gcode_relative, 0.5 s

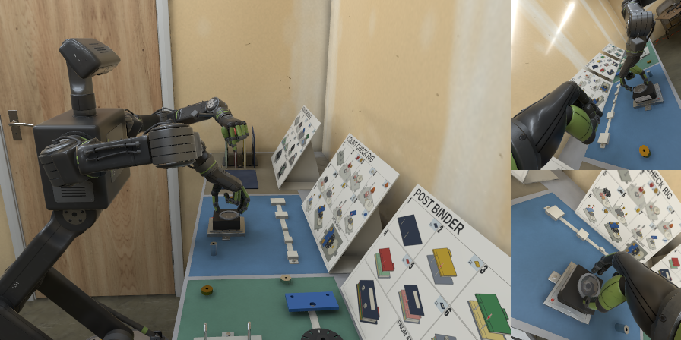R 433 -53 70, -1 0 -100, 100 0 -1, 53, tips 16 13 125, 24 78 126, 7 83 126, -10 40 66, -21 39 59. L 457 186 193, 22 -46 -86, -37 78 -51, 0, tips 21 -44 80, 18 -45 124, 6 -43 75, -10 -40 66, -22 -39 60. Base. Camera 446 -1166 565, 6 95 -32, 100 -6 1

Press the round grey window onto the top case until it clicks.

T1 G91 G1 X-1.1 Y-1.6 Z17.7 A0.0 B0.0 C0.0 S83.6
T1 M100 (thumb) -0.5 -17.4 0.3
T1 M100 (index) 0.0 18.9 0.0
T1 M100 (middle) 0.0 15.5 0.3
